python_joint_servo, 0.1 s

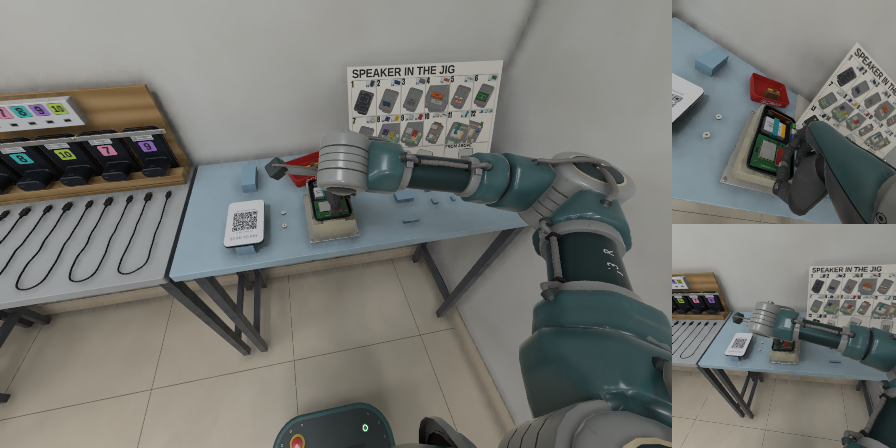R joints 83 43 -81 122 50 -96 87, 512 -84 93, 1 1 -100, 98 -22 1, 1, tips 18 34 106, 18 57 108, 6 44 68, -10 41 60, -21 41 54. Torso joints 580. Base. Camera 129 -17 497, 63 -11 -77, -18 -98 0
arm.servo_j([1.453, 0.749, -1.411, 2.134, 0.879, -1.670, 1.523])
arm.gripper.move(0.001)
arm.move_thumb(0.018, 0.034, 0.106)
arm.move_index(0.018, 0.057, 0.108)
arm.move_middle(0.006, 0.044, 0.068)
arm.move_ring(-0.010, 0.041, 0.060)
arm.move_little(-0.021, 0.041, 0.054)
torso.move(0.580)
base.move(0.000, 0.000, 0.000)

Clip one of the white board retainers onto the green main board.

arm.servo_j([1.445, 0.828, -1.418, 2.148, 0.876, -1.622, 1.481])
arm.gripper.move(0.000)
arm.move_thumb(0.018, 0.037, 0.105)
arm.move_index(0.019, 0.054, 0.106)
arm.move_little(-0.021, 0.041, 0.055)
